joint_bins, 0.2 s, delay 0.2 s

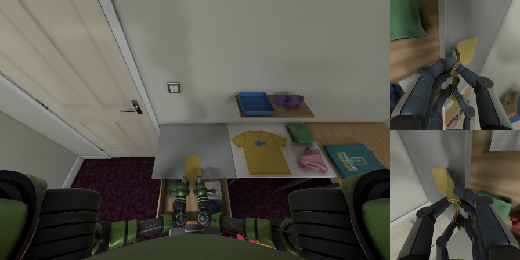R joints -78 -25 90 -95 -72 -60, 324 -21 873, 72 14 -68, -69 -1 -72, 0, tips 0 -6 147, 12 6 148, -12 6 148. L joints -77 -29 92 -96 -73 -57, 322 58 872, 72 -13 -68, 68 1 73, 0, tips 0 7 147, 12 -6 148, -12 -5 148. Torso joints 765. Base. Head 0 55. Camera 103 0 1760, 57 0 -82, 0 -100 0

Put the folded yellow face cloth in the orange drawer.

147 122 159 168 143 84 0 128 128 128 128 128 128 128 128 128 146 125 157 167 142 85 0 128 128 128 128 128 128 128 128 128 128 128 128 128 128 128
